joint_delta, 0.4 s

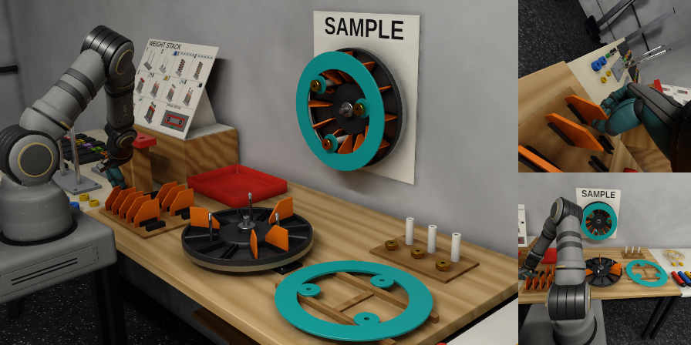R joints 3 44 41 113 25 3 -95, 405 310 859, 24 -1 -97, 3 100 0, 16, tips 13 25 104, 18 54 106, 4 54 106. Torso joints 576. Base. Camera -351 -1185 1430, 61 73 -31, 76 -65 -4

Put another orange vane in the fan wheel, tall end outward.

R500500500500500500500485t500507500i500488499m500491499 B500500500
